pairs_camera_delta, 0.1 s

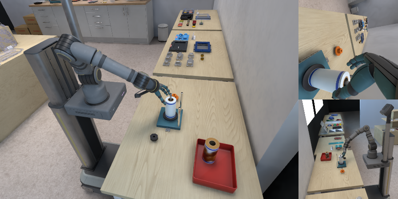R 87 -8 892, 56 72 41, 25 -62 74, 69, tips 13 -1 104, 18 79 105, 3 80 106. Base. Camera 708, -6 -78 -63

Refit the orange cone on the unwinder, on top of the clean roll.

position x=-12 y=-43 z=+12 rotation rx=+3.7 ry=+1.4 rz=+8.0 grip=-1 thumb thumb_x=+0 thumb_y=+0 thumb_z=+0 index index_x=+0 index_y=+1 index_z=+0 middle middle_x=+0 middle_y=+0 middle_z=+0 | base forward=+0 left=+0 turn_left=+0.0
